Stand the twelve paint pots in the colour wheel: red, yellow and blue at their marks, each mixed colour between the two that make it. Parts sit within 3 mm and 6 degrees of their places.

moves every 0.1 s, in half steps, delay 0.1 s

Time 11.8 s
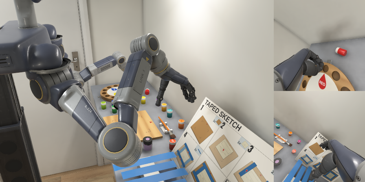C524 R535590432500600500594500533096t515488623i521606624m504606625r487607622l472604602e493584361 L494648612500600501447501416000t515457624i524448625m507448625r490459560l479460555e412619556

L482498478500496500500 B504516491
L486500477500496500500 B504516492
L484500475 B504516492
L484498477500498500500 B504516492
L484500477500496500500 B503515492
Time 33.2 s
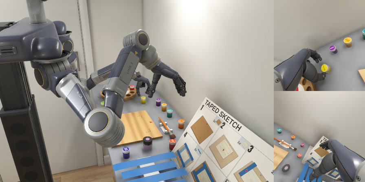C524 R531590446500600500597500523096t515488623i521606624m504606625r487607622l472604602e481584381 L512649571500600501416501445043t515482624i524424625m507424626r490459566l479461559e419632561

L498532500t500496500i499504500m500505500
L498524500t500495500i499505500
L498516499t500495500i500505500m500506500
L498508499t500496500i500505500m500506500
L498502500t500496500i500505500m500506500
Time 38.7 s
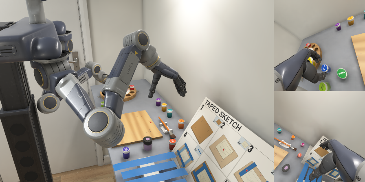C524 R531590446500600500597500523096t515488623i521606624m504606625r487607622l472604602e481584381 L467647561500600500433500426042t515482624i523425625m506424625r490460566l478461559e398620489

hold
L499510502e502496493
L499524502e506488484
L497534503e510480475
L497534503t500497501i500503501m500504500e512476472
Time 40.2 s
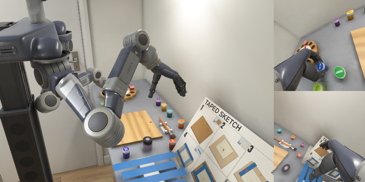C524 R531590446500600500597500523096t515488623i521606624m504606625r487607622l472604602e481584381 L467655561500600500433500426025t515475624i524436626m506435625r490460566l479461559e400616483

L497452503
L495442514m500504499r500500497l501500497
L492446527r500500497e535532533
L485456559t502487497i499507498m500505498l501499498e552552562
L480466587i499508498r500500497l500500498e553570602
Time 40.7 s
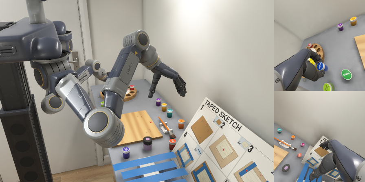C524 R531590446500600500597500523096t515488623i521606624m504606625r487607622l472604602e481584381 L466643565500600500433500426023t515474624i524435626m506436625r490460561l479461555e404620487

L476476605500500500500t502485497m500506498l500500498e537572635
L473486609t502485496r500499497l500500498e502562654
L470496606i498509497l500499498e463546661
L470500604500500500500t502485496r500499498e445524649
L472502606r500499498l500499499e455506622
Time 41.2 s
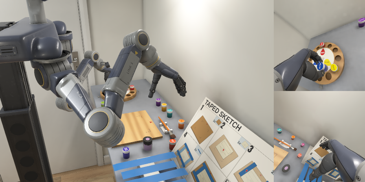C524 R531590446500600500597500523096t515488623i521606624m504606625r487607622l472604602e481584381 L459639593500600500433500426023t515473624i524435626m506436625r490459558l479460552e408636523

L474508607l500499499e477496594
L478518604e494494567
L480526597r499498499l500499500e498492552
L482532570
L487534540
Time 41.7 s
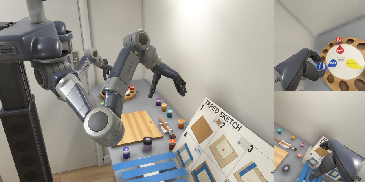C524 R531590446500600500597500523096t515488623i521606624m504606625r487607622l472604602e481584381 L453644620500600499433499426023t515473624i524435626m506436625r490457556l478459551e401636548

L492522516
L497508503
hold
hold
hold
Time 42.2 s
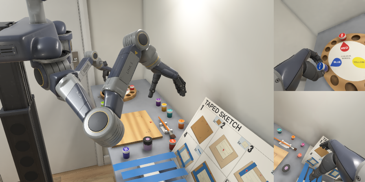C524 R531589446500600500597500523096t515488623i521606624m504606625r487607622l472604602e481584381 L452648624500600500433500426023t515473624i524435626m506436625r490457556l478458551e401636548

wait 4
L498504499
L498508499
L498514500
L498518500
L498522499
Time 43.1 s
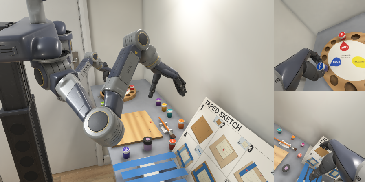C524 R531589446500600500597500523096t515488623i521606624m504606625r487607622l472604602e481584381 L452650624500600500433500426023t515473624i524435626m506436625r490457556l478458551e402636546

L498520499
L498512500
hold
hold
hold
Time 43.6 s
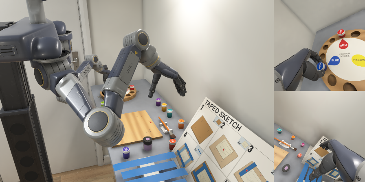C524 R531589446500600500597500523096t515488623i521606624m504606625r487607622l472604602e481584381 L452654624500600500433500426023t515473624i524435625m506436625r490457556l478458551e402637544

Lt501492498i500505499m500503499
L498500500500502500500t500499500i500501500m500501500
Lt500501500i500498500m500498500
L498498499t500502500i499497500m500497500
L500480498t500503500i500496500m500496500
L505462495500498500500t500507500i500492500m500492500r500501502l500501501
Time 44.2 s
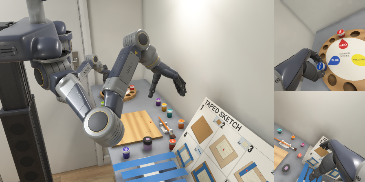C524 R531590446500600500597500523096t515488623i521606624m504606625r487607622l472604602e481584381 L452653623500600500432500426028t515476625i524432626m506433625r490457556l478458551e402637545

L524454482i500492500m500492500r501504504l500500503
L547456464500500500500i500495500r500501505l500501503
L566464449500502500500r500501503l501502506
L577474442500504500500r500499504
L582480437l500500503
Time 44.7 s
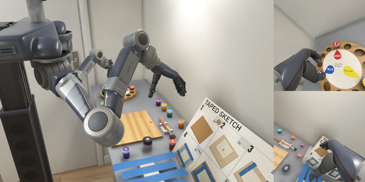C524 R531589446500600500597500523096t515488623i521606624m504606625r487607622l472604602e481584381 L466642613500600500432500427043t515482625i524424626m506425625r490459562l478461557e403636551

L583484437500502498500r500500503l500500502e512494534
L584490439500502498500
L582494437500504500500r500500502
L583494437r500501501
L583496437500502498500r500501501
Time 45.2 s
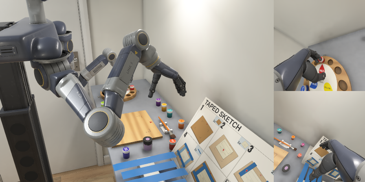C524 R531589446500600500597500523096t515488623i521606624m504606625r487607622l472604602e481584381 L490639596499600501430500428043t515482625i524424626m506424625r490459565l478461559e410633561

L583498437498502499500
L582500437498504500500
L582502437500504500500e561474531
L584504439e563472524
L584506439500502498500e569472514
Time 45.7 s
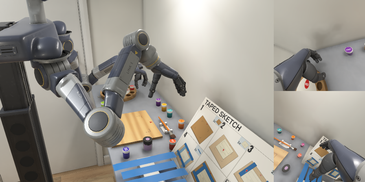C524 R531589446500600500597500523096t515488623i521606624m504606625r487607622l472604602e481584381 L513640579499600500429500430043t515482625i524424626m506424625r490460566l478461559e426627569

L582510437500504498500e569474504
L578516440e567474496
L571520446500502498500
L552524461500502498500
L531526476
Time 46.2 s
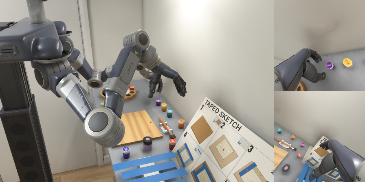C524 R531590446500600500597500523096t515488623i521606624m504606625r487607622l472604602e481584381 L533645564499600500427500432043t515482625i524424626m506424625r490460566l478461559e443620568

L510516489
L500504498
hold
hold
hold
hold
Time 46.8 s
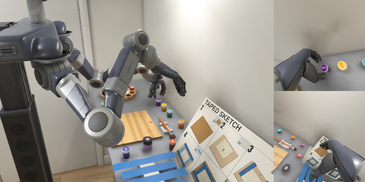C524 R531589446500600500597500523096t515488623i521606624m504606625r487607622l472604602e481584381 L535647563500600500427500432043t515482625i524424626m506424625r490460566l478461559e443620567

L499510502
L497522503
L496530501
L498532500t500495500i500505500m500504500
L498526500i500506500m500505500
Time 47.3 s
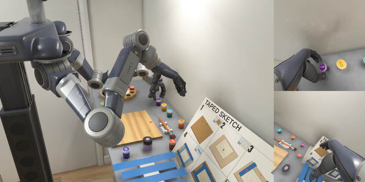C524 R531589446500600500597500523096t515488623i521606624m504606625r487607622l472604602e481584381 L535653563500600500427500432041t515481625i524425626m506425625r490460566l478461559e441622566

L498516500t500495500i500506500m500505500
L498506500t500495500i500507500m500505500
Lt500495500i500507500m500505500
Lt500495500i500507500m500505500
Lt500500499i500502499m500505500
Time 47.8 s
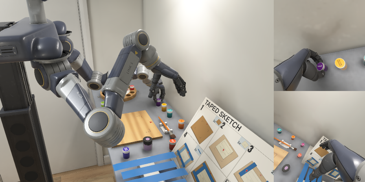C524 R531590446500600500597500523096t515488623i521606624m504606625r487607622l472604602e481584381 L535656563500600500427500432026t515475625i524434626m506433625r490460566l478461559e441623566

Lm500505500
Lt500494499i499505499m500501499
L496496501t501487498i499507499m500501499r500499498l501500498
L495478503t501485497m500502498r500500497
L490456511t501487497i499508498m500504498r500500497l501499497
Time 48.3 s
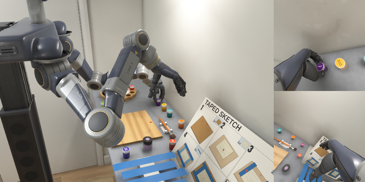C524 R531590446500600500597500523096t515488623i521606624m504606625r487607622l472604602e481584381 L534654563500600500427500432024t515474624i524436626m506435625r490460564l479461558e441622566

L473444531m500505498r500500497e493492522
L453442551500498500500r500500497l501500498
L440452566t502487497r500500497l500500498
L435464573500498500500t502486497i498509497m500506498r500500497l500500498
L432474576t502484496i498510497m500507497l500500498
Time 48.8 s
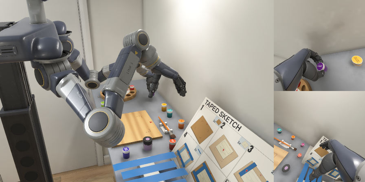C524 R531589446500600500597500523096t515488623i521606624m504606625r487607622l472604602e481584381 L524642575500600500428501431023t514474624i525436626m506435625r490460560l479460554e436623570

L430480577500496502500r500499497l500499498
L430486578t503484496m499506498l500499498e451508510
L430490578500496500500e450508508
L430494578r499499499l500499499
L430498578500498500500
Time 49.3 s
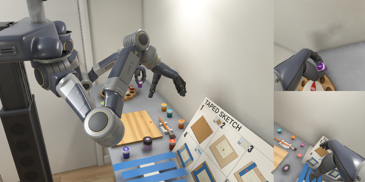C524 R531590446500600500597500523096t515488623i521606624m504606625r487607622l472604602e481584381 L506638596500600500430500429023t515474624i524437626m506436625r490459557l478459552e421626572

L430500578500496502500
L430504577t502484496r500498499
L430510578500496500500
L430516578e464504496
L433524572500498500500
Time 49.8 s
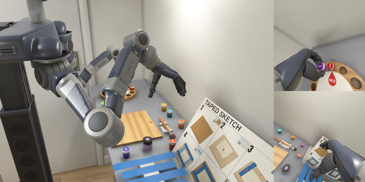C524 R531590446500600500597500523096t515488623i521606624m504606625r487607622l472604602e481584381 L485640620500600500432500427023t515474624i524437626m506436625r490457556l478458551e408629570

L440530566500498502500
L459534545
L477532524502498500500
L490520509
hold
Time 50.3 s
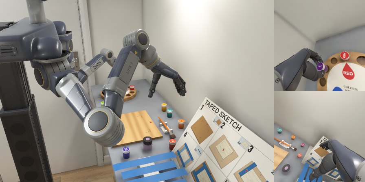C524 R531589446500600500597500523096t515488623i521606624m504606625r487607622l472604602e481584381 L476648631500600500433500426023t515474624i524437626m506436625r490457556l478458551e404631567

hold
hold
L500500498
L501502498
L501504498
L500506498
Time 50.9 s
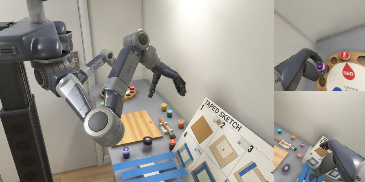C524 R531589446500600500597500523096t515488623i521606624m504606625r487607622l472604602e481584381 L476648630500600500433500426023t515474624i524437626m506436625r490457556l478458551e405631567

L498512499
L498518500
L498520500
L498520499
L498512499
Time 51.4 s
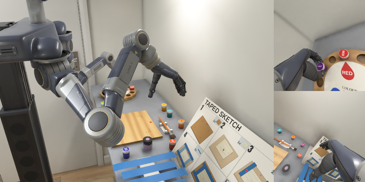C524 R531589446500600500597500523096t515488623i521606624m504606625r487607622l472604602e481584381 L476653630500600500433500426023t515474624i524437626m506436625r490457556l478458551e404632564

hold
L498500500
hold
Lt501488497i498507498m500504498
Lt500496499i499502499m500501499
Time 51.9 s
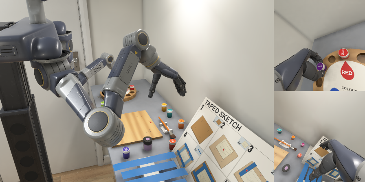C524 R531589446500600500597500523096t515488623i521606624m504606625r487607622l472604602e481584381 L476654630500600501433500426023t515474624i524437626m506436625r490457556l478458551e404632564

L498500500498498500500t500501500i500499500m500499500
Lt500502500i501498500m500498500
L500496498t500503500i500497500m500497500
L500478498t500504500i500496500m500496500
L498452499502502500500t501507500i500489500m500491501r500502504l501502502
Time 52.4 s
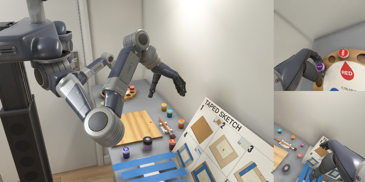C524 R531589446500600500597500523096t515488623i521606624m504606625r487607622l472604602e481584381 L476653630499600499434499425029t514477624i524433626m506433625r490457556l478458551e405632564

L498424500501500498500t501505500i500491500l500501503e501480539
L498406500500496500500t500502500r500502507l500502505
L498400499498490500500r500500504l500501504
L500404498498486500500i499500500r500500504l500500502
L500424498500490500500l501500502
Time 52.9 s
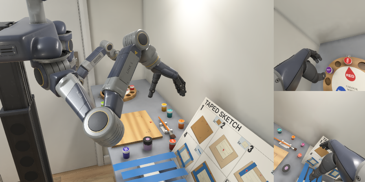C524 R530589446500600500597500523096t515488623i521606624m504606625r487607622l472604602e481584381 L476628630500600500439500421043t515482625i524424626m506425626r490459563l478460557e408625578

L498448499500494500500r500500502
L498472499r500500502l500500502
L498490500l500500502
Lr500501501
Lm501500500
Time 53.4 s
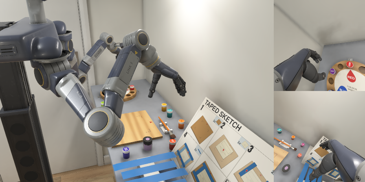C524 R531589446500600500597500523096t515488623i521606624m504606625r487607622l472604602e481584381 L476621630500600500441500419043t515482625i523424626m506425626r490459566l478461559e410622582

hold
B499494503
B496482509
L499496494 B494469516
B492458521
B491449525
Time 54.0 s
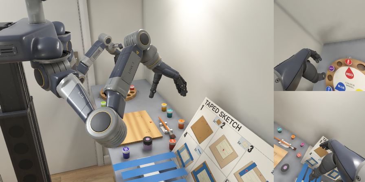C524 R532589442500600499596500527096t515488623i521606624m504606625r487607622l472604602e485584372 L472622624500600499443499418043t515482625i523424626m507425626r490460566l478461560e406622570

B489442528
B489439530
B489438531
B490441530
B490446527
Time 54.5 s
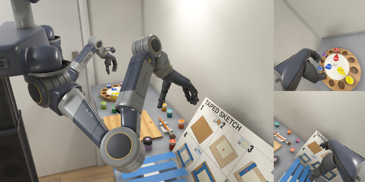C524 R538589423500600500593500537096t515488623i521606624m504606625r487607622l472604602e500584349 L458621598500600500453500412043t515482625i523424626m507425626r490460566l478461560e399622537

B491454523
B493463519
B496475513
B498488506
hold
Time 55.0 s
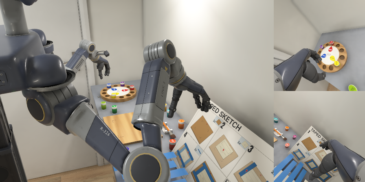C524 R544590412500600501590500543096t515488623i521606624m504606625r487607622l472604602e509584338 L452621580500600500459500409043t515482625i523424626m507425626r490460566l478461560e397622519

hold
hold
hold
hold
hold
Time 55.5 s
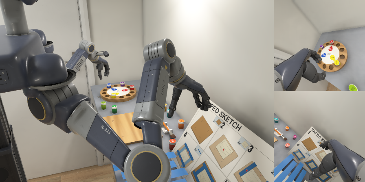C524 R543589413500600500590500544096t515488623i521606624m504606625r487607622l472604602e509584338 L451622582500600500459500409043t515482625i523424626m507425626r490460566l478461560e396622519

hold
hold
hold
L515506486500500498500
L536512469499500496500
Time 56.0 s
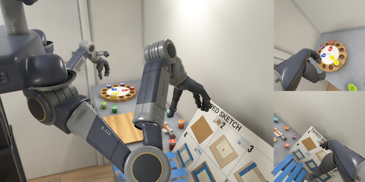C524 R544589413500600500590500543096t515488623i521606624m504606625r487607622l472604602e509584338 L452622581500600500459500409043t515482625i523424626m507425626r490460566l478461560e397622519

L559514453499502494500
L573514443499502494500
L580514438498500492500
L581514435498500492500
L581512435498502492500e529504493
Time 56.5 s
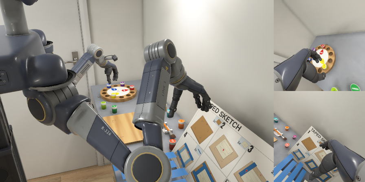C524 R544590413500600500590500543096t515488623i521606624m504606625r487607622l472604602e509584338 L468626569505600498459500409043t515482625i523424626m507425626r490460566l478461560e403625515

L581512435498502492500e528502495
L579512436498502490500e532500496
L581514435498502490500
L581514435498502492500
L581512435496502493500
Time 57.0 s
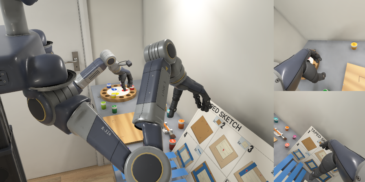C524 R544589413500600500590500543096t515488623i521606624m504606625r487607622l472604602e509584338 L493630549513599496457502410043t515482625i523424626m507425626r490460566l478461560e414626513

L582512437496500491500
L582514437498500490500
L579514436498502492500e545488499
L580514438498502492500e548484501
L580514438498502490500e550484494
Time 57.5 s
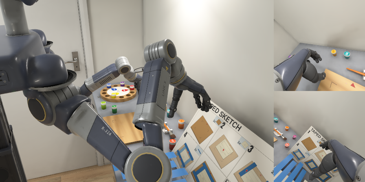C524 R544590413500600500590500543096t515488623i521606624m504606625r487607622l472604602e509584338 L514633534519598494457503410043t515482625i523424626m507425626r490460566l478461560e424624512

L581514435498502490500e552484487
L580516438498500492500e556480484
L580518438498500492500e555478483
L580518438498502490500e555478481
L580520438498502490500
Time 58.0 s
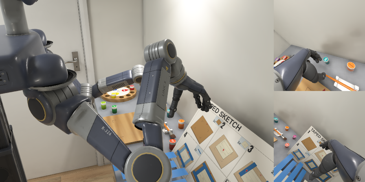C524 R544589413500600500590500543096t515488623i521606624m504606625r487607622l472604602e509584338 L537638517526596492456504410043t515482625i523424626m507425626r490460566l478461560e439618509

L576524440498502490500
L569526446496502493500
L550528461497500495500
L529526476499500496500
L510516489
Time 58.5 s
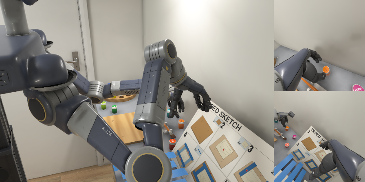C524 R544590412500600500590500543096t515488623i521606624m504606625r487607622l472604602e509584338 L558646501532594489455505411043t515482625i523424626m507425626r490460566l478461560e453612500

L500504498
L496498501500500498500
L497498503
L497502503
L497514503
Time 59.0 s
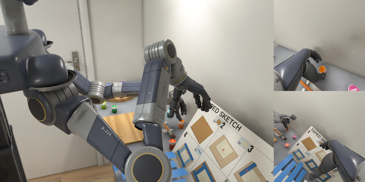C524 R544589412500600500590500543096t515488623i521606624m504606625r487607622l472604602e509584338 L559647500533594489455505411043t515482625i523424626m507425626r490460566l478461560e453613500

L497526503
L497532503
L497534503t500495500i500505500m500505500
L496526501i500506500m500506500
L496516501t500495500i500507500m500506500
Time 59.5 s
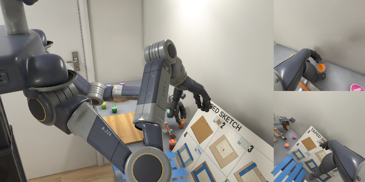C524 R544590412500600500590500543096t515488623i521606624m504606625r487607622l472604602e509584338 L558654501533594489455505411041t515481625i523425626m507426626r490460566l478461560e452614499

L498506500t500495500i500507500m500506500
Lt500495500i500507500m500506500
Lt500495500i500507500m500506500
Lt500499499i500503499m500502499
Lt501493498i500504498m499503498r500500499l500500499
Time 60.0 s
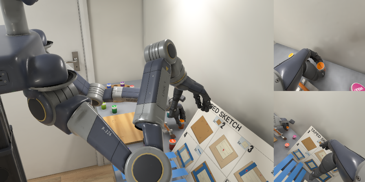C524 R544590412500600500590500543096t515488623i521606624m504606625r487607622l472604602e509584338 L558657500533594489455505411025t515476625i524435626m507435626r490460566l478461560e452615499

Lt501486497i499505498m499505498r500500497l501500497
Lt502483496i499507498m500506498
Lr500500497l501499497
L496498501t501485496i499508498m500507497r500500497
L496496501r500500497l500500498
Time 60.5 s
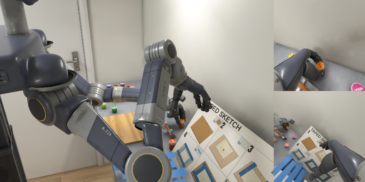C524 R544590412500600500590500543096t515488623i521606624m504606625r487607622l472604602e509584338 L558657500533594489455505411023t515474624i524436625m507435626r490460562l479460556e452615499

Lr500500497l500500498
hold
Lr500499497l500499498
hold
L496488501
